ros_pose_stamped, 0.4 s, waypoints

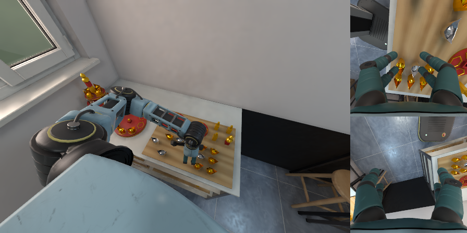R 300 -369 1121, 0 0 -100, 0 100 0, 112, tips 19 -66 131, 19 66 131, -19 66 131, -19 -66 131. L 326 111 865, 0 1 -100, 89 47 1, 43, tips 19 30 131, 19 -30 131, -19 -30 131, -19 30 131. Base. Head 36 52. Camera 113 43 1454, 50 36 -79, 59 -81 0
right_pose: {position: {x: 0.2998, y: -0.3688, z: 1.1205}, orientation: {x: 0.000, y: 1.000, z: 0.001, w: 0.002}}
right_gripper: {position: 0.1117}
right_thumb: {thumb_x: 0.0186, thumb_y: -0.0659, thumb_z: 0.1311}
right_index: {index_x: 0.0186, index_y: 0.0658, index_z: 0.1312}
right_middle: {middle_x: -0.0186, middle_y: 0.0658, middle_z: 0.1312}
right_ring: {ring_x: -0.0186, ring_y: -0.0658, ring_z: 0.1312}
left_pose: {position: {x: 0.3265, y: 0.1105, z: 0.8647}, orientation: {x: -0.517, y: -0.856, z: -0.004, w: 0.001}}
left_gripper: {position: 0.0433}
left_thumb: {thumb_x: 0.0186, thumb_y: 0.0297, thumb_z: 0.1307}
left_index: {index_x: 0.0186, index_y: -0.0298, index_z: 0.1307}
left_middle: {middle_x: -0.0186, middle_y: -0.0300, middle_z: 0.1308}
left_ring: {ring_x: -0.0186, ring_y: 0.0300, ring_z: 0.1308}
base: {forward: 0.0000, left: 0.0000, turn_left: 0.000}
head: {pan: 0.627, tilt: 0.907}

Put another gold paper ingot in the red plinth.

right_pose: {position: {x: 0.2997, y: -0.3696, z: 1.1200}, orientation: {x: 0.000, y: 1.000, z: 0.000, w: -0.001}}
right_thumb: {thumb_x: 0.0186, thumb_y: -0.0658, thumb_z: 0.1312}
right_index: {index_x: 0.0186, index_y: 0.0657, index_z: 0.1312}
right_middle: {middle_x: -0.0186, middle_y: 0.0657, middle_z: 0.1312}
right_ring: {ring_x: -0.0186, ring_y: -0.0657, ring_z: 0.1312}
left_pose: {position: {x: 0.3280, y: 0.0470, z: 0.8422}, orientation: {x: -0.557, y: -0.830, z: -0.003, w: -0.002}}
left_gripper: {position: 0.0425}
left_thumb: {thumb_x: 0.0186, thumb_y: 0.0298, thumb_z: 0.1307}
left_index: {index_x: 0.0186, index_y: -0.0296, index_z: 0.1307}
left_middle: {middle_x: -0.0186, middle_y: -0.0300, middle_z: 0.1307}
left_ring: {ring_x: -0.0186, ring_y: 0.0301, ring_z: 0.1308}
base: {forward: 0.0002, left: 0.0003, turn_left: -0.001}
head: {pan: 0.626, tilt: 0.908}
